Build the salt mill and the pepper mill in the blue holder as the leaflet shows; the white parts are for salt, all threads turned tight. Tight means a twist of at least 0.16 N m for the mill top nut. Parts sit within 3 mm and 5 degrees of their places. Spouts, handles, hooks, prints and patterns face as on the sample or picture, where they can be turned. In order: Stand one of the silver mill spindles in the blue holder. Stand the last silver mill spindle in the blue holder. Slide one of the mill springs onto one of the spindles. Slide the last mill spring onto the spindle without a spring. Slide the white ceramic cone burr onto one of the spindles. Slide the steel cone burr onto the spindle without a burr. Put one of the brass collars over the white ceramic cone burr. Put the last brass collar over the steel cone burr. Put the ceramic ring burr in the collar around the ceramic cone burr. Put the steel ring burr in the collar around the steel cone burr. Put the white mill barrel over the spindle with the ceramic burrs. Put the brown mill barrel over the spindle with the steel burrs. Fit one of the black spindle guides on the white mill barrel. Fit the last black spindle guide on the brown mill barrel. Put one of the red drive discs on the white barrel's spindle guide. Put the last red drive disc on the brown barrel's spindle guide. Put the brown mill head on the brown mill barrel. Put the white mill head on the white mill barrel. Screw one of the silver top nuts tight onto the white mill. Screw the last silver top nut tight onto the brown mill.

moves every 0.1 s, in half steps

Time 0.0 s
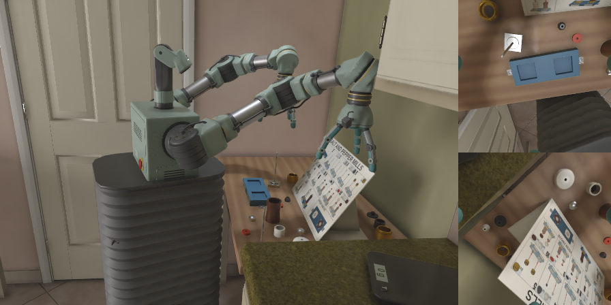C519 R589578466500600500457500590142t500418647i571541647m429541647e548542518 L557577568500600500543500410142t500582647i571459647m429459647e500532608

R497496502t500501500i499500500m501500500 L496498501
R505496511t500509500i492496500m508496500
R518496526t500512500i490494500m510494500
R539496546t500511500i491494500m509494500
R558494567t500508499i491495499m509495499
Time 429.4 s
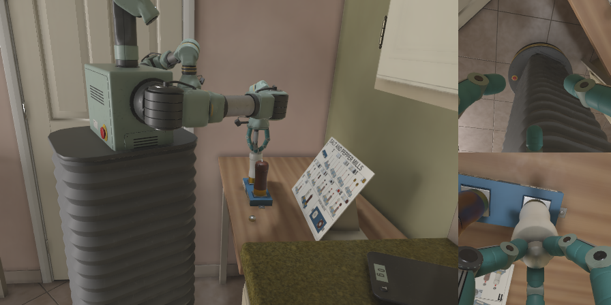C519 R535610576500600500525500597017t500484645i516508646m486509646e537550505 L464575583501600500600499500065t500540646i535480646m465480646e415535629

hold
Rt500515492i476489485
hold
R498496497t500510495i485493492m513493493
Rt500502499i497499499m503499499
Rt500499500i501500500m499501500
Rt500497500i502501500m498501500
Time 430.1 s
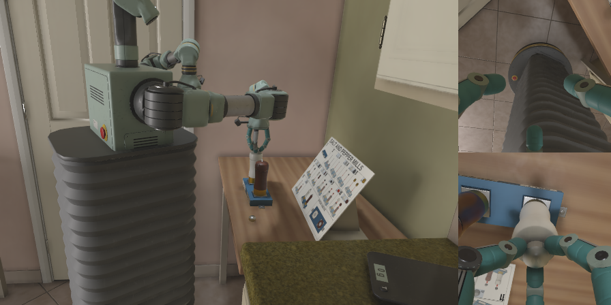C519 R535610576500600500526500597022t500482646i518510647m484510647e537550505 L464575583501600500600499500065t500540646i535480646m465480646e415535629

Rt500497500i503501500m497501500
Rt500495500i504503500m495503500
Rt500495500i503502500m495503499
hold
Rm498501500
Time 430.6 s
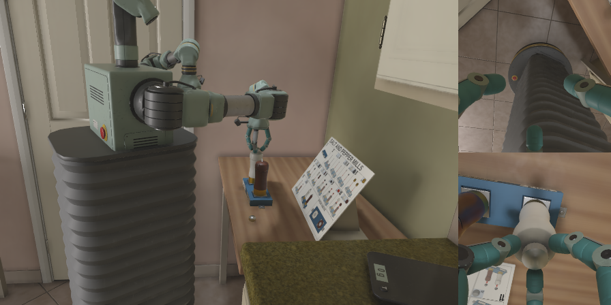C519 R535610576500600500526500597032t500476646i521512647m479512646e537550505 L464575583501600500600499500065t500540646i535480646m465480646e415535629

hold
R499496496500494500500m500500501
R499496496500480500500
R498496497500456500500
R499496498501422502500
R499496498501392502500
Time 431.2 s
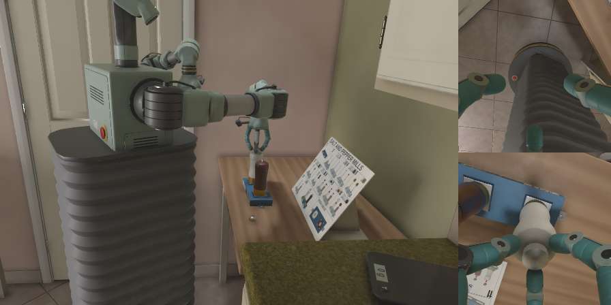C519 R535610576500600500506500600033t500476646i522512647m478513647e537549505 L464575583501600500600499500065t500540646i535480646m465480646e415535629

R501496497500374500500
R499498496500366500500
R499498496500364500500
R499496496501362502500
R498496497501362502500
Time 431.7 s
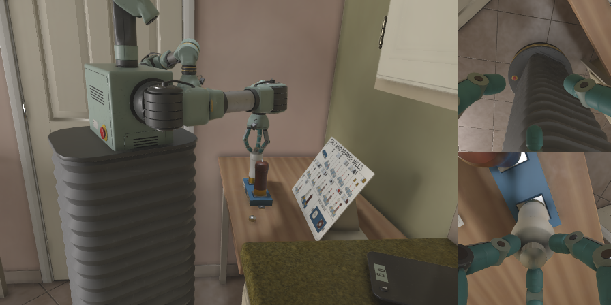C519 R535610576500600500424500565033t500476646i522512647m478513647e537544505 L464575583501600500600499500065t500540646i535480646m465480646e415535629

R498496497500362500500
R498496497502362499500
R499498496502362499500
R499498496500362500500
R499498496500364500500
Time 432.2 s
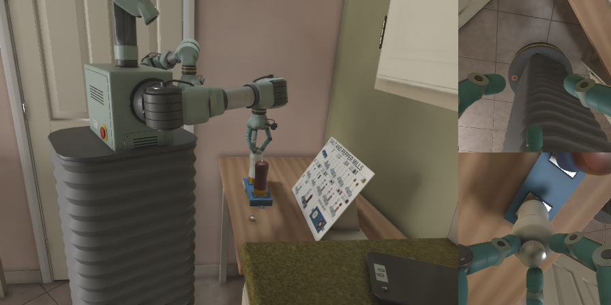C519 R535610576500600500403500475033t500476646i522512647m478513647e537541506 L464575583501600500600499500065t500540646i535480646m465480646e415535629

R498498497500364500500
R498496497501362502500
R498496497501362502500
R499496496500362500500
R499498496500362500500
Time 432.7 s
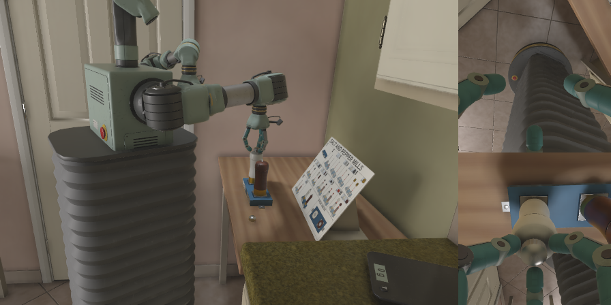C519 R535610576500600500465500406033t500476646i522512647m478513647e536538506 L464575583501600500600499500065t500540646i535480646m465480646e415535629

R498498497500362500500
R498498497500362500500
R501496497503362501500
R501496497501362502500e497502502
R501498494501364502500
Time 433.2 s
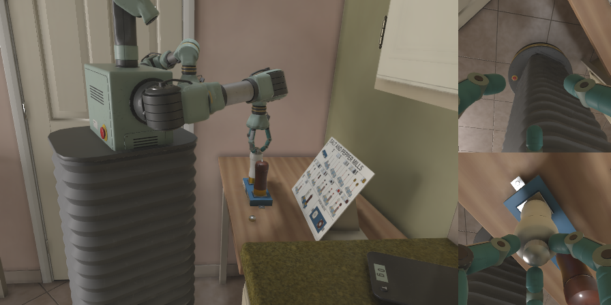C519 R535610576500600500558500418033t500476646i522512647m478513647e535536506 L464575583501600500600499500065t500540646i535480646m465480646e415535629

R499498496500364500500
R499498496500362500500
R498496497502362499500
R498496497500362500500
R498496497500362500500
